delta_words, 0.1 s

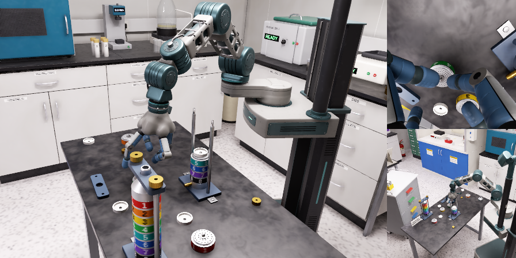R -105 493 845, -9 99 -5, 50 0 -87, 47, tips 0 -33 128, 4 0 153, 0 33 127, -87 0 157. Base. Camera 573, 2 42 91, 100 -4 0

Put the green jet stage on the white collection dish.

R down 33 tipaway 0t500500500i500500500m500500500r500500500 B500500500
